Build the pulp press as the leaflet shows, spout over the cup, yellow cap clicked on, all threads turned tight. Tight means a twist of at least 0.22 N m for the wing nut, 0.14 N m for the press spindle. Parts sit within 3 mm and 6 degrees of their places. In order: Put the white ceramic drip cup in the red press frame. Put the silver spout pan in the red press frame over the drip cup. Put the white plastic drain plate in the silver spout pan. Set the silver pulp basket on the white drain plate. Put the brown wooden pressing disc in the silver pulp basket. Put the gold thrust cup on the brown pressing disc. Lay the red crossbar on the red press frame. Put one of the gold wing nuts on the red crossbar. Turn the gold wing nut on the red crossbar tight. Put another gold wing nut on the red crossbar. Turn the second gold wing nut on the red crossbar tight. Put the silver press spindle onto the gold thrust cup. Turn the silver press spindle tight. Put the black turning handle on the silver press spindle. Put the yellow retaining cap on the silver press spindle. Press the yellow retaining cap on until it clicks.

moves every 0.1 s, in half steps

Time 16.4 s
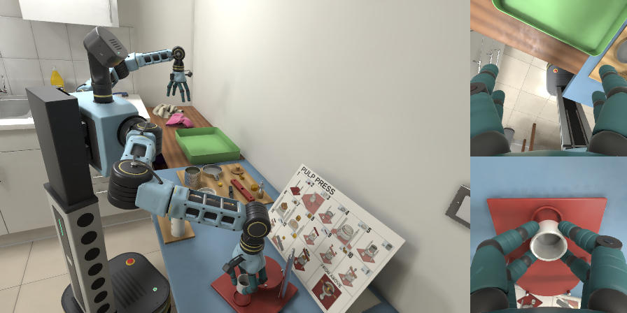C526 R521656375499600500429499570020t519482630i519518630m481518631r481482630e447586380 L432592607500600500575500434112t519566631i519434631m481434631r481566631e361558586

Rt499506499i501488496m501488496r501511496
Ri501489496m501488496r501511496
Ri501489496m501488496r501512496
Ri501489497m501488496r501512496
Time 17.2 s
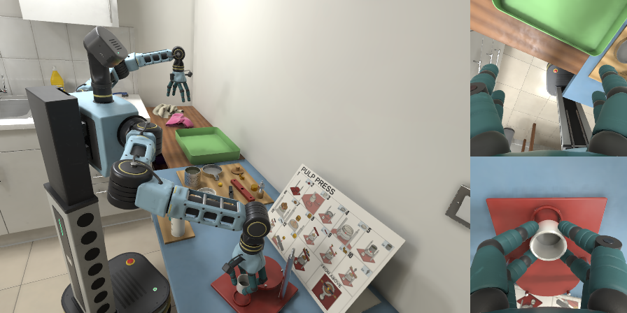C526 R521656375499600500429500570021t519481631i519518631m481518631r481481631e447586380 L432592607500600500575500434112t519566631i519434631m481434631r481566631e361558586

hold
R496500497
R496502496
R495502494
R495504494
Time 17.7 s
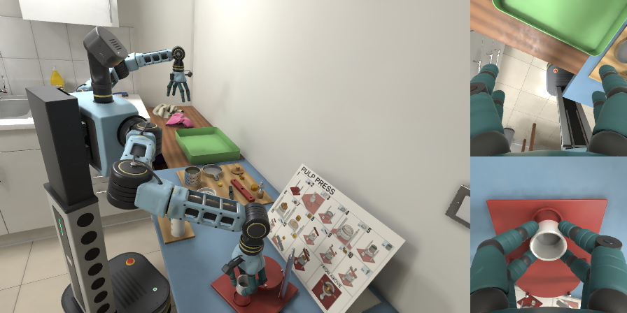C526 R521657374499600500429500570021t519481631i519518631m481518631r481481631e447586380 L432592607500600500575500434112t519566631i519434631m481434631r481566631e361558586

R496506496
R496510497
R497512499
R497512499
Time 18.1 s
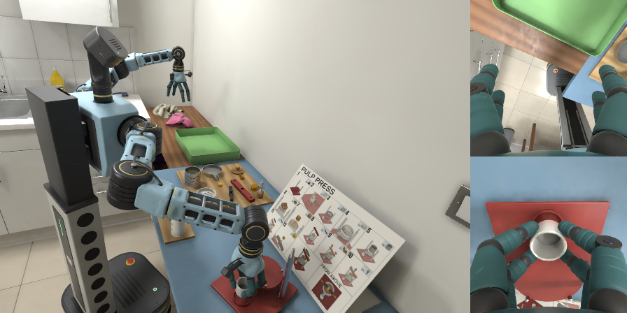C526 R521659374499600500429500570021t519481631i519518631m481518631r481481631e447586380 L432592607500600500575500434112t519566631i519434631m481434631r481566631e361558586

R497512499
R497512499
R498512501
R498514501
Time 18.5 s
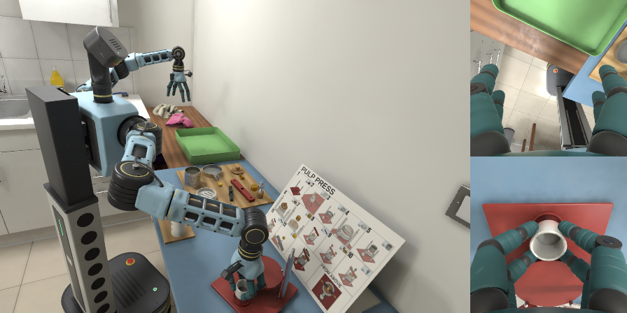C526 R521661374499600500429499570021t519481631i519518631m481518631r481481631e447587380 L432592607500600500575500434112t519566631i519434631m481434631r481566631e361558586

R498514501
R497514499
R497512499
R497512499
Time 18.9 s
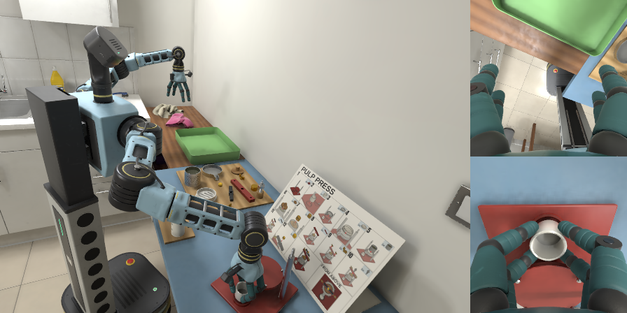C526 R521663374499600500429499570021t519481631i519518631m481518631r481481631e448587380 L432592607500600500575500434112t519566631i519434631m481434631r481566631e361558586

R498512501
R497514499
R497514499
R497512499
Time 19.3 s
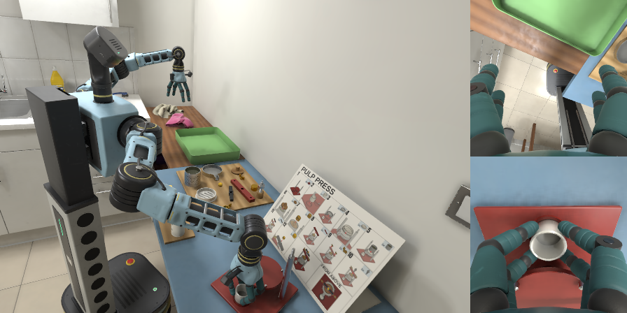C526 R521666374499600500429499570021t519481631i519518631m481518631r481481631e448588380 L432592607500600500575500434112t519566631i519434631m481434631r481566631e361558586

R498508501
hold
R497498499t500509497i501487496m501486495r501514495
Rt500510497i501485495m501485494r501516494
Ri501485495m501485494r501516494
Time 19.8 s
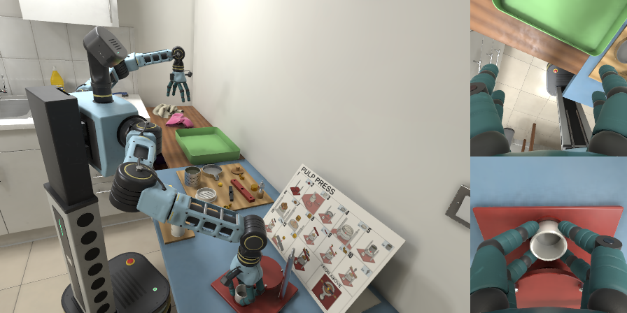C526 R521666374500600500429500570020t519482631i519518631m481518631r481482630e448588380 L432592607500600500575500434112t519566631i519434631m481434631r481566631e361558586

Rt499510496i501485494m501484494r501516494
Ri501485494m501484494r501515494
Ri501484494m501484494r501515494
Rt499509497i501485494m501485494r501515494
R498500501t500504499i501493498m501493498r501507498
Rt500499500i500501500m500501500r500499500
Rt500498500i500502500m500502500r500498500
Rt500496500i500504500m500504500r500496500
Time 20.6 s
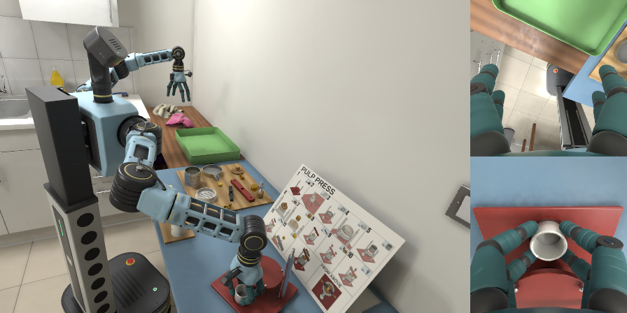C526 R521666374500600500429500570023t519480630i519520631m481520631r481480631e448588380 L432592607500600500575500434112t519566631i519434631m481434631r481566631e361558586

Rt500488500i500512500m500512500r500488500
Rt500473500i500527500m500527500r500473500
Rt500467500i500533500m500533500r500466500
Rt499468500i500532500m500532500r500468500
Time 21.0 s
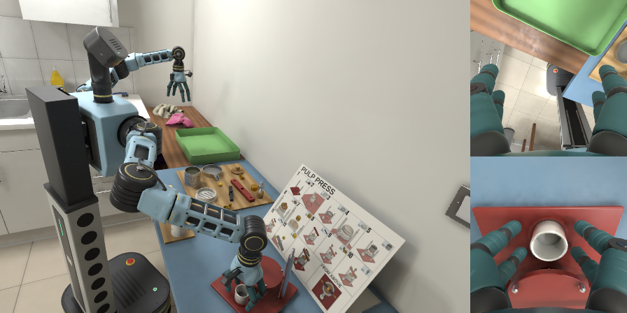C526 R521666374499600500429500570059t519461631i519537632m481537632r481463631e448588380 L432592607500600500575500434112t519566631i519434631m481434631r481566631e361558586

Rt499481500i500523499m500524499r500477499
Rt500489500r500487499
Rt500496500
hold
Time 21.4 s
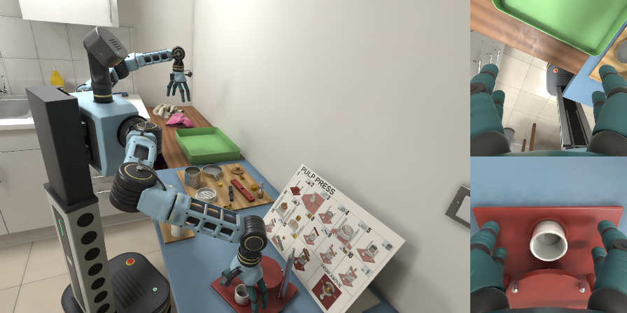C526 R521666374499600500429500570111t519434631i519566631m481566631r481434631e448588380 L432592607500600500575500434112t519566631i519434631m481434631r481566631e361558586

Ri500501500
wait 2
R497496499
R497478499
R498450501
R498408501
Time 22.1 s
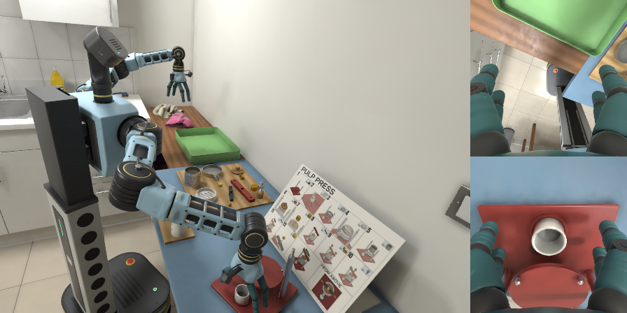C526 R521662374500600500429500570111t519434631i519566631m481566631r481434631e448587380 L432592607500600500575500434112t519566631i519434631m481434631r481566631e361558586

R496368502e479464499
R496338502e480458501
R495322503e486456503
R483326524e479456504
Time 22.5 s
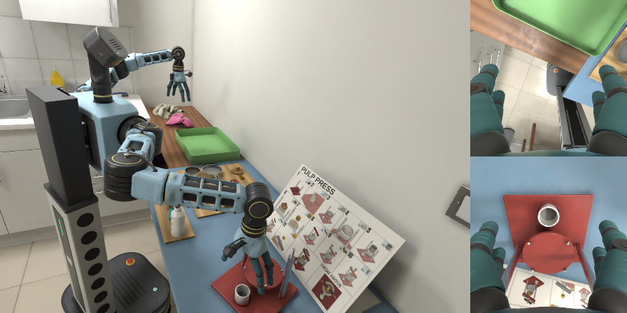C526 R521638374500600500429500570111t519434631i519566631m481566631r481434631e445581380 L432592607500600500575500434112t519566631i519434631m481434631r481566631e361558586

R469340554500498500500
R448376593500496500500
R428418625500492500500
R423458650501492502500e449490501
